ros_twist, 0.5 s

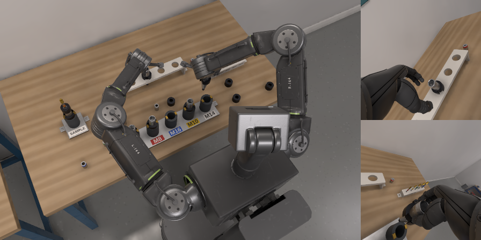R 490 -175 228, 1 1 -100, 49 -87 0, 19, tips 12 22 104, 21 54 106, 5 52 105, -8 35 47, -18 35 43. L 664 27 190, -1 0 -100, -94 35 1, 45, tips 13 -10 105, 20 -68 105, 5 -68 105, -9 -34 56, -18 -33 50. Base. Camera -85 323 1284, 38 -26 -89, -48 -87 5

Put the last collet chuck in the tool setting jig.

right_twist: {linear: {x: -0.030, y: -0.005, z: -0.035}, angular: {x: -0.01, y: 0.00, z: -0.12}}
right_gripper: {position: 0.004}
right_thumb: {thumb_x: 0.000, thumb_y: 0.000, thumb_z: 0.000}
right_index: {index_x: 0.000, index_y: -0.002, index_z: -0.002}
right_middle: {middle_x: 0.000, middle_y: 0.000, middle_z: 0.000}
right_ring: {ring_x: 0.000, ring_y: 0.002, ring_z: -0.001}
right_little: {little_x: 0.000, little_y: 0.000, little_z: 0.000}
left_twist: {linear: {x: 0.037, y: -0.029, z: -0.035}, angular: {x: 0.00, y: 0.01, z: 0.09}}
left_gripper: {position: 0.045}
left_thumb: {thumb_x: 0.000, thumb_y: 0.000, thumb_z: 0.000}
left_index: {index_x: 0.000, index_y: 0.000, index_z: 0.000}
left_middle: {middle_x: 0.000, middle_y: 0.000, middle_z: 0.000}
left_ring: {ring_x: 0.000, ring_y: 0.000, ring_z: 0.000}
left_little: {little_x: 0.000, little_y: 0.000, little_z: 0.000}
cmd_vel: {linear: {x: 0.000, y: 0.000}, angular: {z: 0.000}}
